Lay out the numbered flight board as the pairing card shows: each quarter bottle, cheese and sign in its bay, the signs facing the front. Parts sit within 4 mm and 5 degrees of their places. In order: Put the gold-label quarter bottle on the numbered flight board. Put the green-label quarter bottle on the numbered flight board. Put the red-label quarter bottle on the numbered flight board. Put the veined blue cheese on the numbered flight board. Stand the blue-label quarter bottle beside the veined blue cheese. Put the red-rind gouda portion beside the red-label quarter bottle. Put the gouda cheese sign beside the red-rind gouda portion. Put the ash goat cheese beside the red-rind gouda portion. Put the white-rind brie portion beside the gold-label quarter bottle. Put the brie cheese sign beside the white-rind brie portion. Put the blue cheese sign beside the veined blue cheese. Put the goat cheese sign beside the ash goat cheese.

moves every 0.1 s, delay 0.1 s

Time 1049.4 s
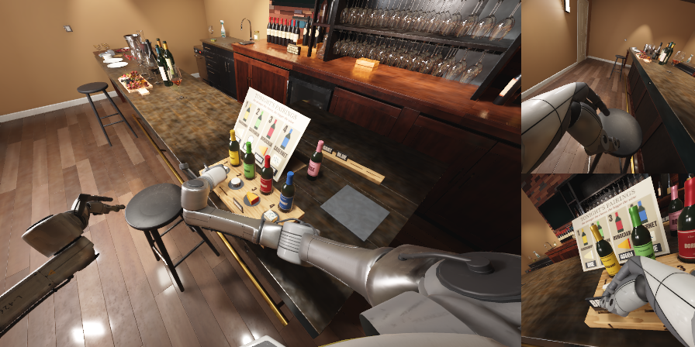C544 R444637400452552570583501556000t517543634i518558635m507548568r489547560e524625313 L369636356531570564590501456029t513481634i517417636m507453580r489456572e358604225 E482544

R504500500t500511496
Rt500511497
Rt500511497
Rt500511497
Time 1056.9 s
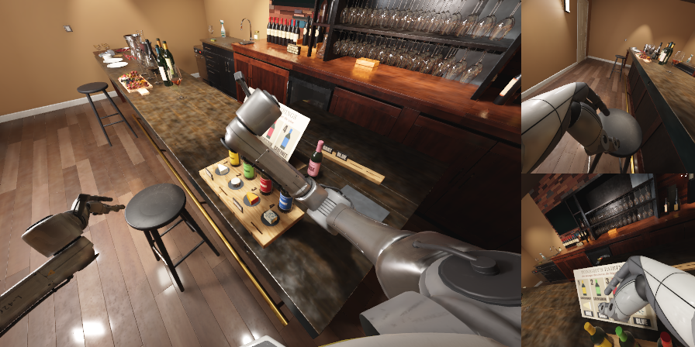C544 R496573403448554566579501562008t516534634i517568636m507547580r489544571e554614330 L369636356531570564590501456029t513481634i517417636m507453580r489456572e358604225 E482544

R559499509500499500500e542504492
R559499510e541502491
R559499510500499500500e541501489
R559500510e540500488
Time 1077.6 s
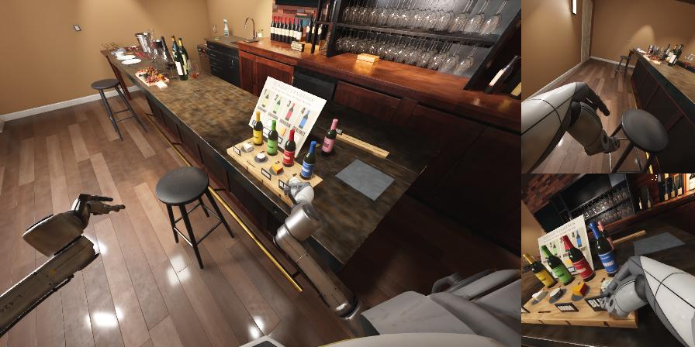C544 R525641379453553571582497557000t517543634i518558635m507549568r489546561e571648260 L369636356531570564590501456029t513481634i517417636m507453580r489456572e358604226 E482544

R503505500505500504500
R503505499506500506500
R503503498505500504500
R502501498
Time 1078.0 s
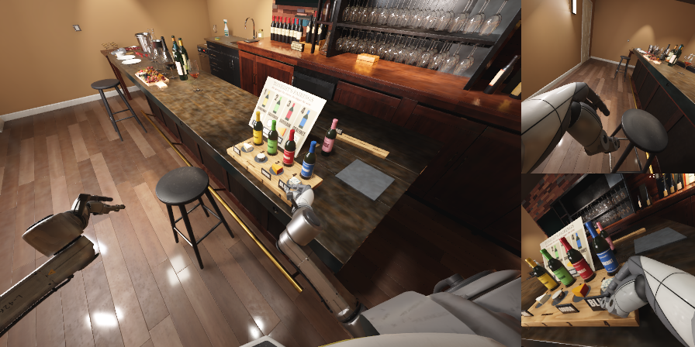C544 R525643379451545574583498556000t517543634i518558635m507549568r489546561e572648256 L369636356531570564590501456029t513481634i517417636m507453580r489456572e358604226 E482544

hold
hold
R501494499
R501488499
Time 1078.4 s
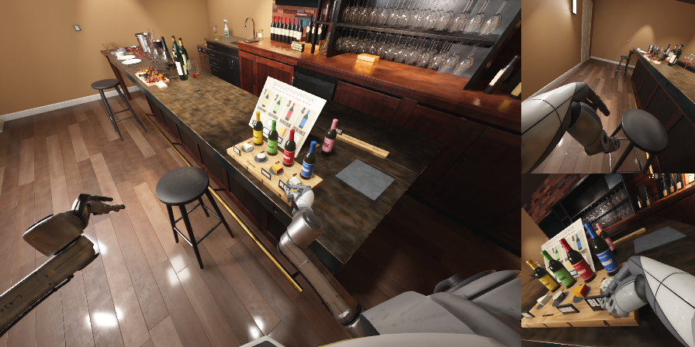C544 R525642379451545574583497556000t517543634i518558635m507549568r489546561e572648256 L369636356531570564590501456029t513481634i517417636m507453580r489456572e358604226 E482544

R501486499
R502489500
R501493500
hold
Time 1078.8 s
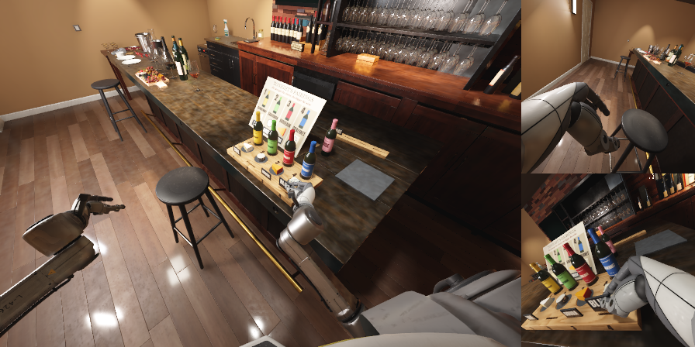C544 R525638379451545574583498556000t517543634i518558635m507549568r489546561e571648257 L369636356531570564590501456029t513481634i517417636m507453580r489456572e358604226 E482544

R501499499
hold
R502499499499500499500
R501500501492500495500e502498517
R500501503487500491500
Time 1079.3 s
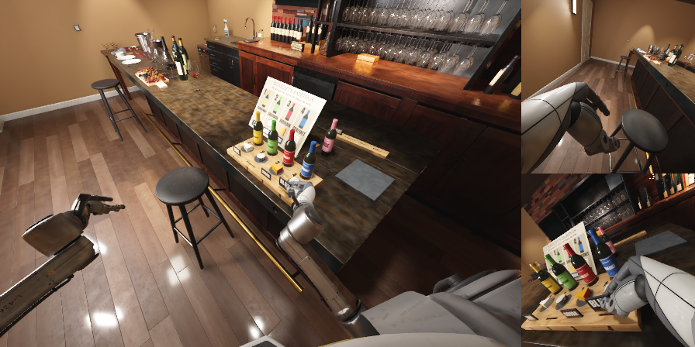C544 R525638379452549573583498556000t517543634i518558635m507549568r489546561e571648260 L369636356531570564590501456029t513481634i517417636m507453580r489456572e358604226 E482544

R500502503489500492500
R501503501
R501503499
R501504498
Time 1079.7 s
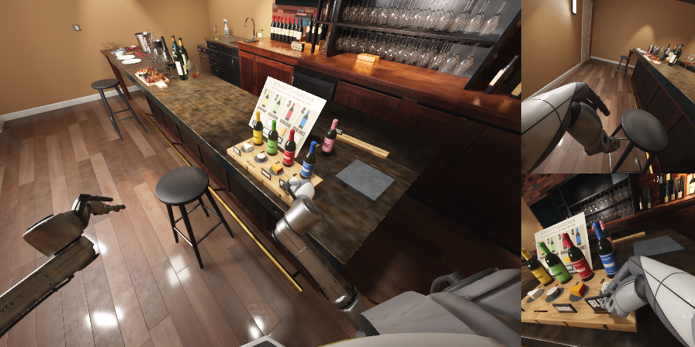C544 R525640379456559567582497557000t517543634i518558635m507549568r489546561e571647264 L369637356531570564590501456029t513481634i517417636m507453580r489456572e358604226 E482544

R501504498501500501500
R501505499503500503500
R501505498506500505500
R502505497507500506500
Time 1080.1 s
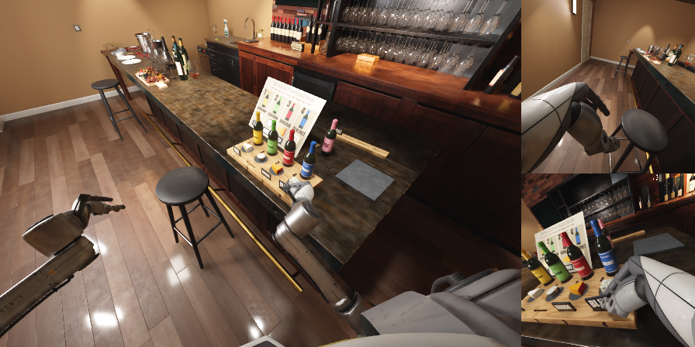C544 R525642379453554570582498556000t517543634i518558635m507549568r489546561e571648261 L369636356531570564590501456029t513481634i517417636m507453580r489456572e358604226 E482544

hold
hold
R501499499
hold
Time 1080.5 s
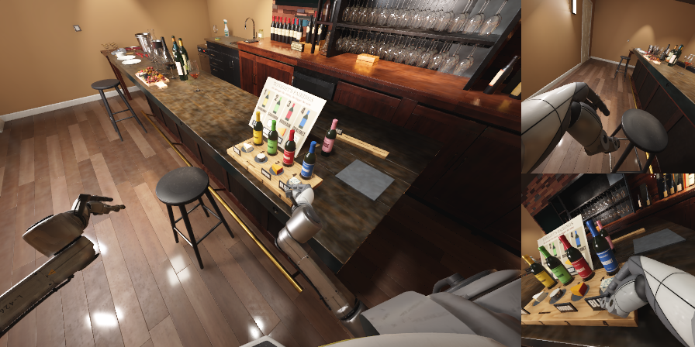C544 R525642379452551572583498556000t517543634i518558635m507549568r489546561e571648258 L369636356531570564590501456029t513481634i517417636m507453580r489456572e358604226 E482544

R501499499
R501494499e503500505
R501488499
R502486499
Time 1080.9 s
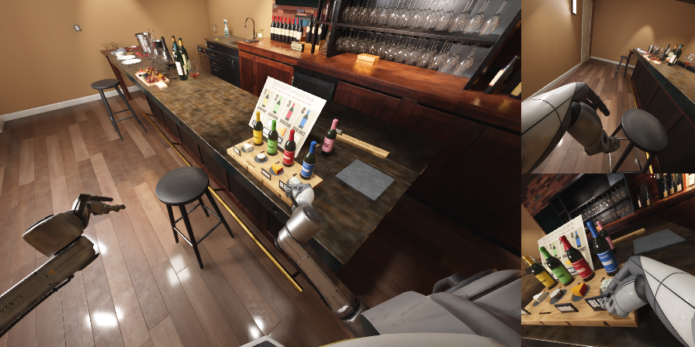C544 R525639379452551572583498556000t517543634i518558635m507549568r489546561e572647260 L369636356531570564590501456029t513481634i517417636m507453580r489456572e358604226 E482544

R502489499
R501493499
hold
hold
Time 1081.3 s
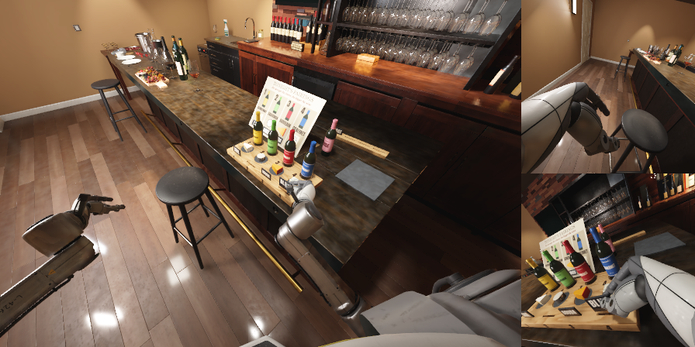C544 R525637379452551572583498556000t517543634i518558635m507549568r489546561e571647261 L369636356531570564590501456029t513481634i517417636m507453580r489456572e358604226 E482544

Rt501509497i502488495
R501500500
R501504500500500499500
R501507500500500497500
R501507500
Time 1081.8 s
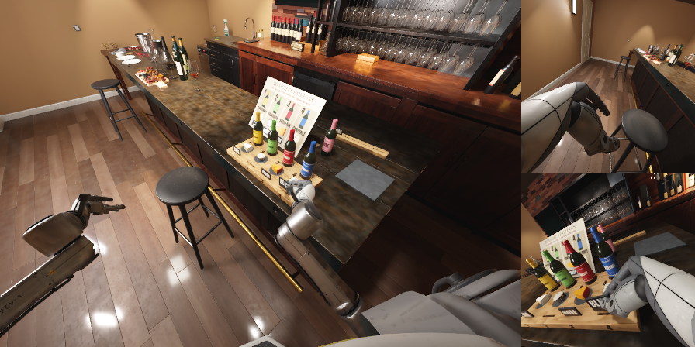C544 R525639379453552572583497556000t517542634i518557635m507549568r489546561e571647260 L369636356531570564590501456029t513481634i517417636m507453580r489456572e358604226 E482544

R501505500
R501504499
R501504499
R501504499502500502500
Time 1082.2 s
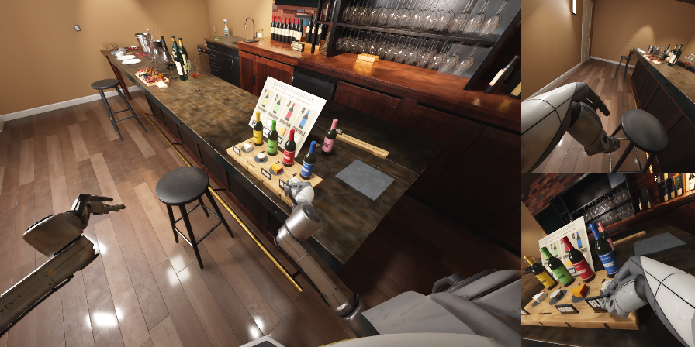C544 R525641379454552571583496556000t517542634i518557635m507549568r489546561e571648260 L369636356531570564590501456029t513481634i517417636m507453580r489456572e358604226 E482544

R501504500504500503500e503500496
R502505499506500505500
R503506498506500505500
R503504497504500504500
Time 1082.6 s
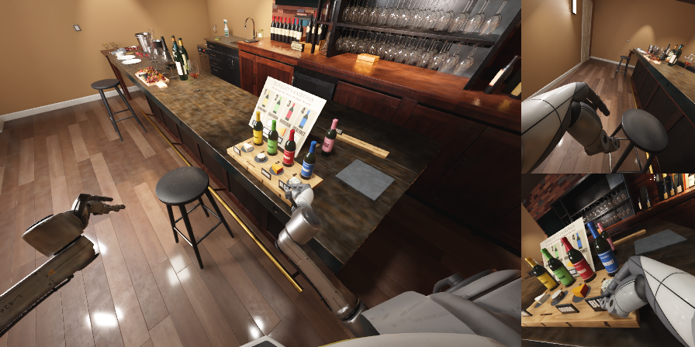C544 R525643379451546574583497556000t517542634i518557635m507549568r489546561e572648256 L369636356531570564590501456029t513481634i517417636m507453580r489456572e358604226 E482544

hold
hold
hold
R501501500
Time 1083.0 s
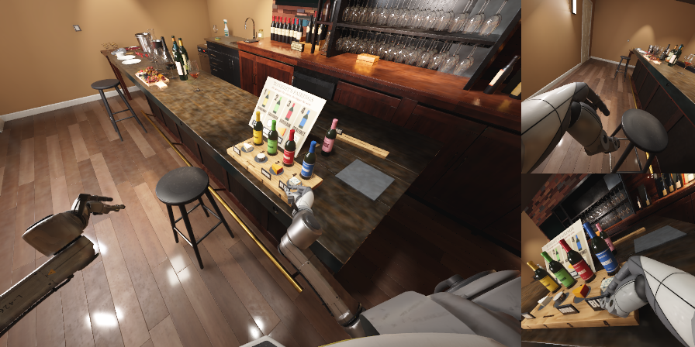C544 R525643379450543575583497556000t517542634i518557635m507549568r489546561e572648255 L369636356531570564590501456029t513481634i517417636m507453580r489456572e358604226 E482544

R501503500
R501504499
R501503499t501507498i501492498
R501502500t500502499i500497499
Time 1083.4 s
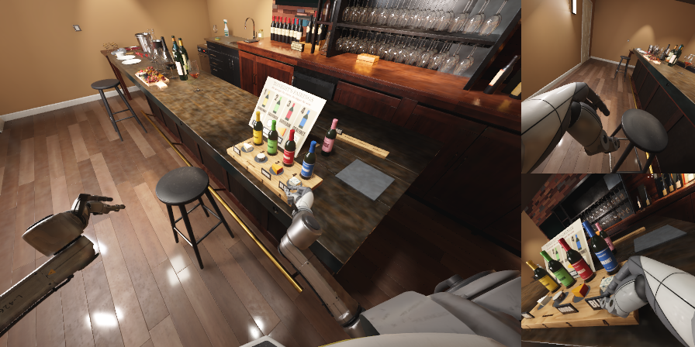C544 R525645379450543575583497556000t517542634i518557635m507549568r489546561e571648254 L369636356531570564590501456029t513481634i517417636m507453580r489456572e358604226 E482544

Rt500499500i500500499
Ri500500499
Ri500501500
Rt500499500i500501500
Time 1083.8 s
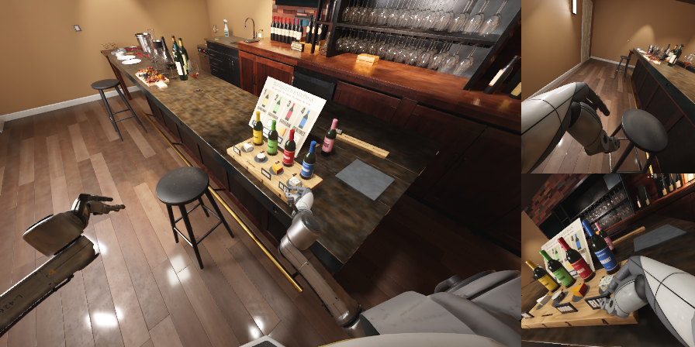C544 R525645379450543575583497556000t517540634i518559635m507549568r489546561e572648254 L369636356531570564590501456029t513481634i517417636m507453580r489456572e358604226 E482544

Rt500497500i500503500
Rt499496500i499504500
Ri499504500m500500501r500500501
Rt500499500i499503500m500499505r500498505
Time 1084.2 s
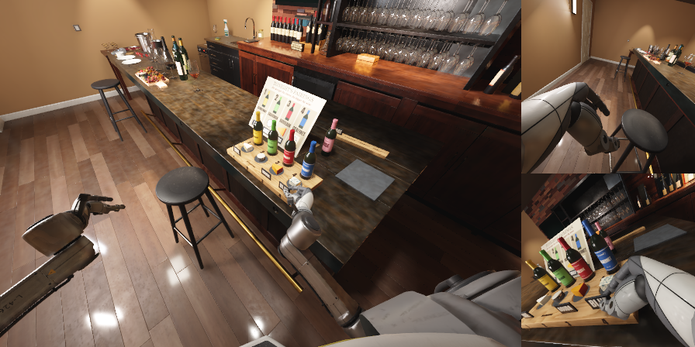C544 R525645379450543575583497556002t516537634i517562635m507549568r489546561e572648254 L369636356531570564590501456029t513481634i517417636m507453580r489456572e358604226 E482544

Ri500502500m500499504r500499506
Rt500499500m500499507r500499506
Rr500499506
Ri500501500m500501504
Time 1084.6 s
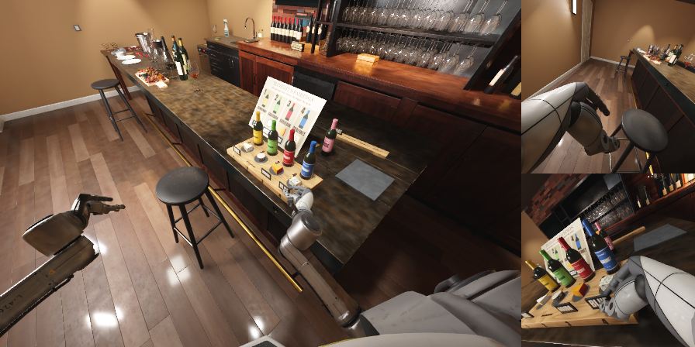C544 R525645379450543575583497556003t516536634i517564635m507547574r489545567e572648254 L369636356531570564590501456029t513481634i517417636m507453580r489456572e358604226 E482544

Rm500500502
Rm499500502
Rm499500502
R502498498m500500502
R503493496m500500502
R506486492
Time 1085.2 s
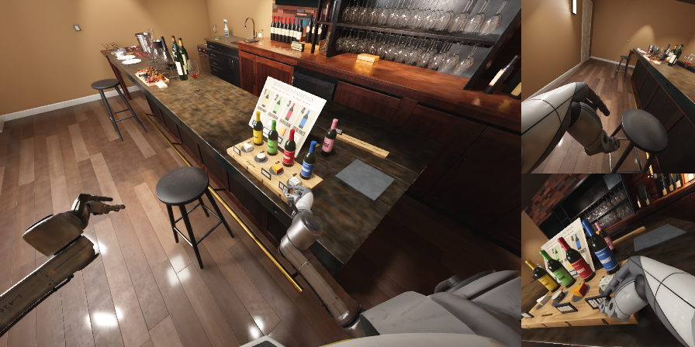C544 R525645379450543575583497556004t516536634i517565635m507547579r489544571e572648254 L369636356531570564590501456029t513481634i517417636m507453580r489456572e358604226 E482544

R512476486e512497496
R516471481e516496494
R513479486e511497496
R506491494
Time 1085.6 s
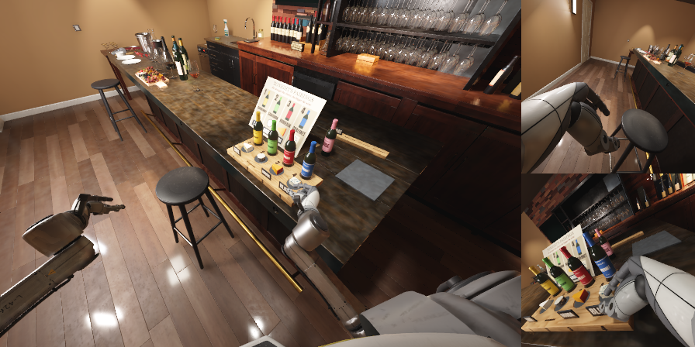C544 R530635373450543575583497556004t516536634i517565635m507547580r489544571e577647251 L369636356531570564590501456029t513481634i517417636m507453580r489456572e358604226 E482544

hold
hold
hold
hold
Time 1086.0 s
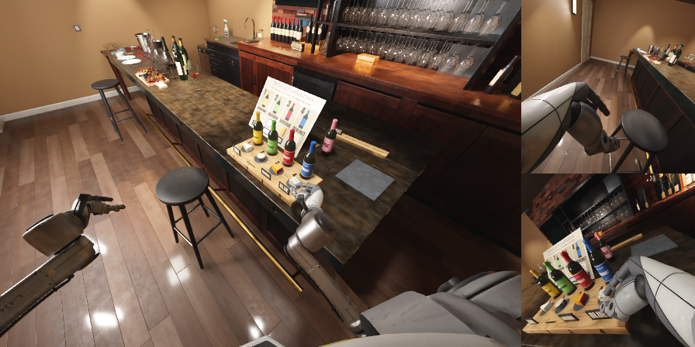C544 R530634373450543575583497556004t516536634i517565635m507547580r489544571e577646251 L369636356531570564590501456029t513481634i517417636m507453580r489456572e358604226 E482544

B499498502
B496490508
B492478517
R504500499500500500500 B488466527
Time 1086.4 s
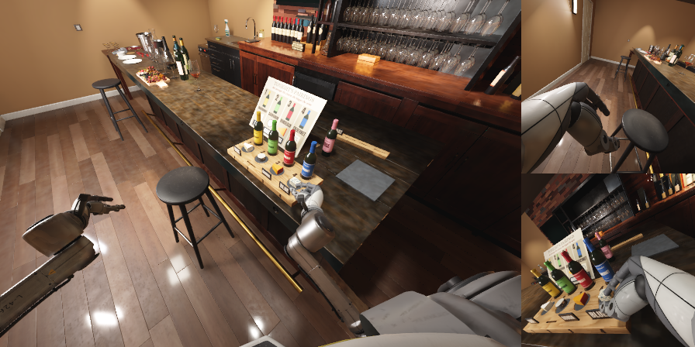C544 R531634373450543575583497556004t516536634i517565635m507547580r489544571e580646252 L369637356531570564590500456029t513481634i517417636m507453580r489456572e361604225 E482544

B485455535
B483447541
B481440546
B480436550
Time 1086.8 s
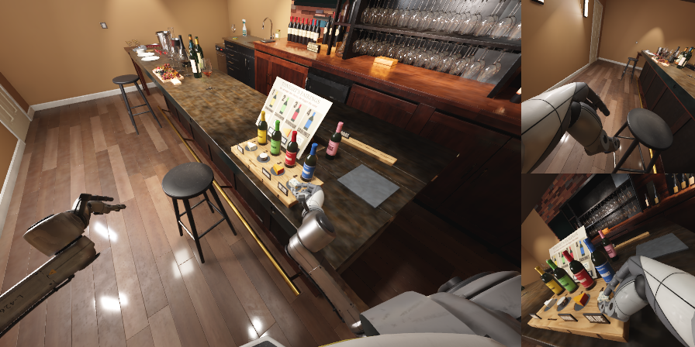C544 R531634373450543575583497556004t516536634i517565635m507547580r489544571e577646252 L369636357531570564590501456029t513481634i517417636m507453580r489456572e358604227 E482544

B479434552
B480435551
B481439549
B482444545
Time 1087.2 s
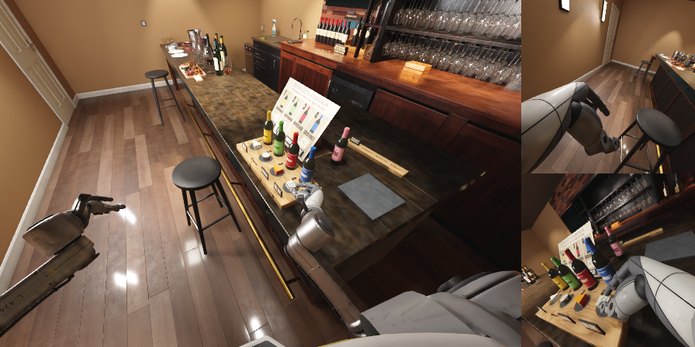C544 R530634373450543575583497556004t516536634i517565635m507547580r489544571e579647253 L369636357531570564590501456029t513481634i517417636m507453580r489456572e360604224 E482544

B484451539
B486460531
B490471523
B494483513
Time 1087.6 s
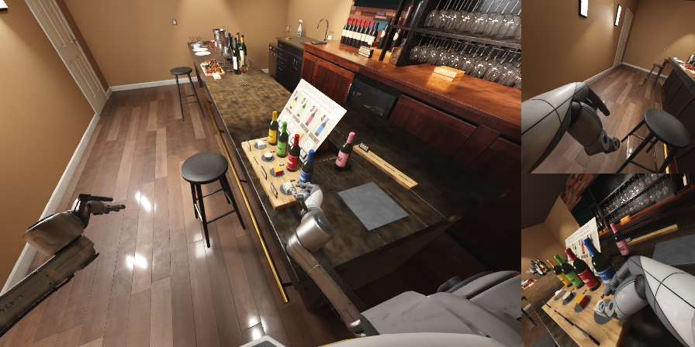C544 R529635373450543575583497556004t516536634i517565635m507547580r489544571e576647252 L368636357530570564590501457029t513481634i517417636m507453580r489456572e357604225 E482544

hold
hold
hold
hold
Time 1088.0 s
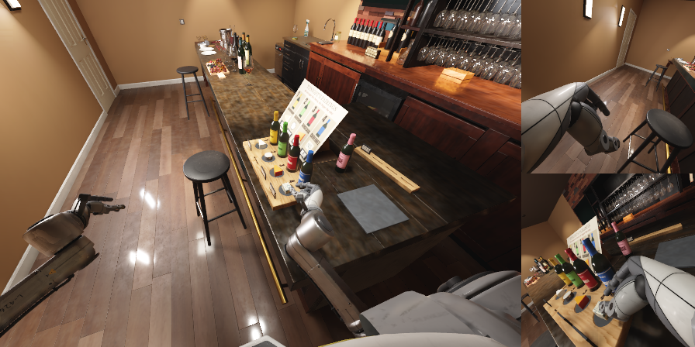C544 R530635373450543575583497556004t516536634i517565635m507547580r489544571e576647252 L369637357531570564590501457029t513481634i517417636m507453580r489456572e358604226 E482544

hold
hold
hold
hold
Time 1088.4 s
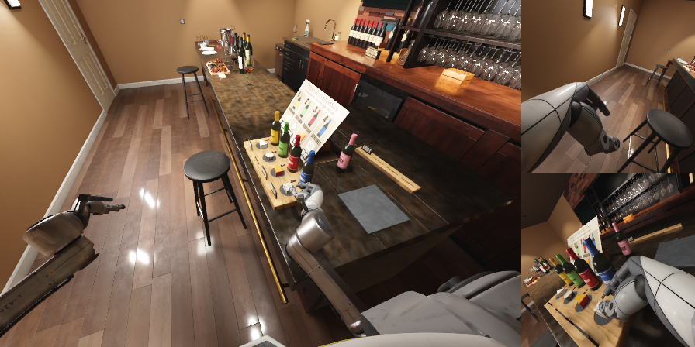C544 R530634373450543575583497556004t516536634i517565635m507547580r489544571e576647252 L369636356531570564590501456029t513481634i517417636m507453580r489456572e357604226 E482544

hold
R521494503497501498500t499498500i499502500
R542489506494503497500e526492513
R553486508493504496500e535489517
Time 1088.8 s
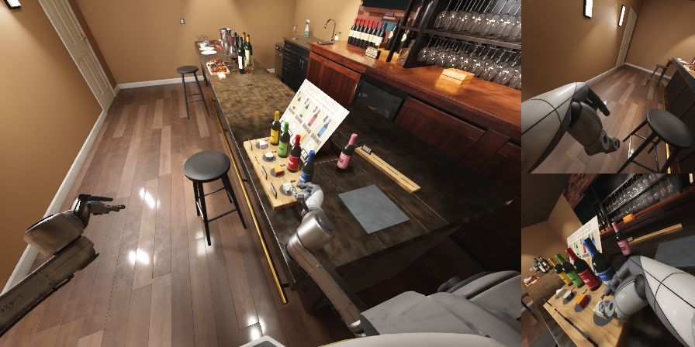C544 R536633374452546575583497555006t516535634i517566635m507547580r489544571e582645254 L369637356531570564590501456029t513481634i517417636m507453580r489456572e358604226 E482544

R554486509493504496500e534487518
R553487510493504495500e533486518
R551487511492504495500e532484519
R549489514492504496500e530483520
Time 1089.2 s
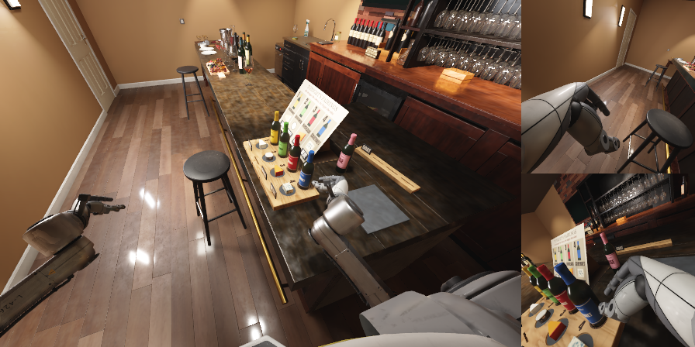C544 R557629378459556572586498551007t516534634i517567635m507547580r489544571e596639260 L369636356531570564590501456029t513481634i517417636m507453580r489456572e357604226 E482544

R549490518493504496500e529482521
R549493521493504496500e527481522
R548494524494503496500e524481523
R546496527494503497500e520481524
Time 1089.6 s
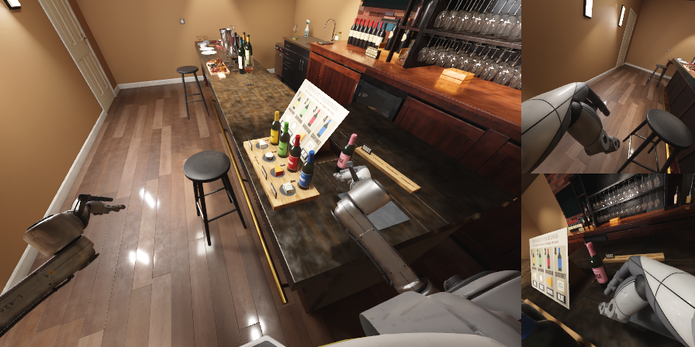C544 R577626386465565567588498547007t516534634i517567635m507547580r489544571e607631268 L369636356531570564590501456029t513481634i517417636m507453580r489456572e357604226 E482544

R545498529494503497500e517481525
R543499531494504497500e515480527
R542500532495504497500e512481528
R541500533495503497500e509482529
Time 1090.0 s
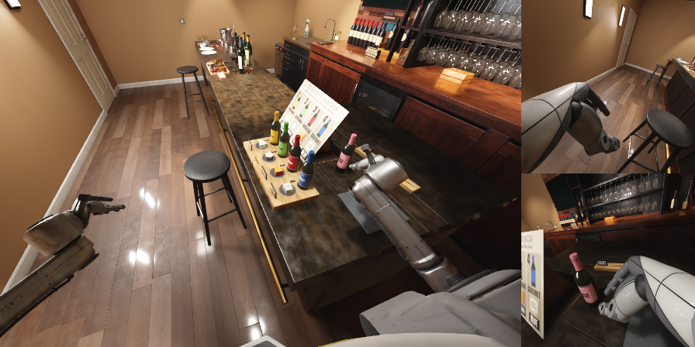C544 R595626398470572563590499544007t516534634i517567635m507547580r489544571e614623278 L369636356531570564590501456029t513481634i517417636m507453580r489456572e357604226 E482544

R540502534495503497500e506482530
R539503535495503497500e504481532
R538503536496503498500e501481533
R538503537496503498500e499480535
